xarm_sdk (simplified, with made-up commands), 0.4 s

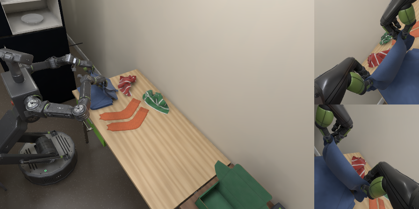R 553 -155 1002, 33 0 -94, 88 36 31, 3, tips 17 32 124, 22 50 125, 2 50 127, -13 47 121, -28 49 109. L 551 31 1004, 34 0 -94, -88 35 -32, 1, tips 19 -33 123, 21 -50 125, 5 -48 126, -13 -47 121, -28 -49 109. Base. Camera -38 -1372 2217, 50 48 -72, 78 -61 14
right.set_servo_cartesian([552.9, -155.1, 1002.0, 161.8, 7.0, 109.8])
right.set_gripper_position(24)
right.move_thumb(16.7, 32.2, 123.6)
right.move_index(21.6, 49.9, 125.5)
right.move_middle(2.1, 49.9, 126.9)
right.move_ring(-13.0, 47.5, 121.4)
right.move_little(-27.7, 48.7, 109.3)
left.set_servo_cartesian([550.5, 30.6, 1004.0, -161.1, 6.8, -109.6])
left.set_gripper_position(5)
left.move_thumb(18.6, -33.0, 123.2)
left.move_index(21.3, -49.7, 125.5)
left.move_middle(5.0, -47.6, 125.8)
left.move_ring(-12.7, -46.8, 121.4)
left.move_little(-28.1, -48.6, 109.3)
base.move(0.0, 0.0, 0.0)

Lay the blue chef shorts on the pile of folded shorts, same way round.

right.set_servo_cartesian([546.6, -155.2, 998.5, 161.5, 7.3, 109.7])
right.set_gripper_position(0)
right.move_thumb(19.9, 69.1, 105.5)
right.move_index(18.1, 26.9, 113.2)
right.move_middle(5.3, 36.6, 118.7)
right.move_ring(-12.9, 47.0, 121.2)
right.move_little(-27.6, 48.7, 109.3)
left.set_servo_cartesian([544.6, 30.0, 1000.8, -161.0, 6.9, -109.9])
left.set_gripper_position(0)
left.move_thumb(20.3, -67.5, 106.6)
left.move_index(18.1, -26.0, 113.3)
left.move_middle(5.0, -36.0, 118.9)
left.move_ring(-12.7, -46.6, 121.4)
left.move_little(-28.0, -48.6, 109.3)
base.move(0.0, 0.1, 0.0)
